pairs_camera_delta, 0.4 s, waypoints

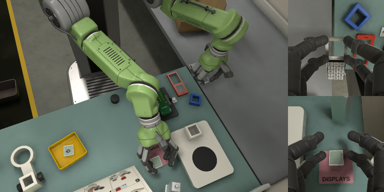R 50 207 712, 21 88 42, -91 33 -23, 36, tips 18 -26 147, 18 26 147, -18 26 146, -18 -26 147. L 226 -71 859, -5 48 88, -92 33 -23, 22, tips 18 18 145, 18 -20 146, -18 -20 146, -18 21 146. Base. Camera 792, 5 -48 -88

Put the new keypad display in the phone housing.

R: position x=-1 y=+18 z=+32 rotation rx=+8.4 ry=-2.8 rz=+2.1 grip=-1 thumb thumb_x=+0 thumb_y=+0 thumb_z=+0 index index_x=+0 index_y=+0 index_z=+0 middle middle_x=+0 middle_y=+0 middle_z=+0 ring ring_x=+0 ring_y=+0 ring_z=+0 | L: position x=+0 y=+0 z=+0 grip=-15 thumb thumb_x=+0 thumb_y=-24 thumb_z=-11 index index_x=+0 index_y=+37 index_z=-21 middle middle_x=+0 middle_y=+35 middle_z=-19 ring ring_x=+0 ring_y=-38 ring_z=-20 | base forward=+0 left=+0 turn_left=+0.0
